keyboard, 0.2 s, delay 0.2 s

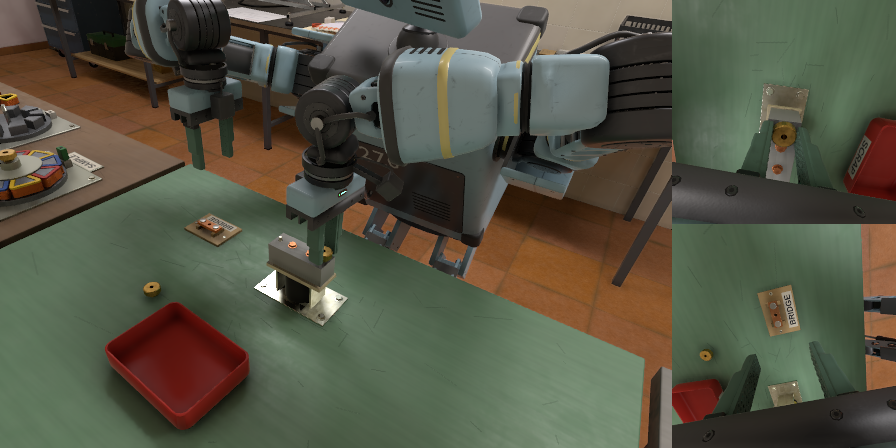R -191 339 675, 0 100 -2, 56 2 83, 54. L 5 389 492, -1 100 0, -62 0 -78, 25. Base. Camera 502, 3 57 82, 100 -6 0

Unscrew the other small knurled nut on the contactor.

L> e23 z12
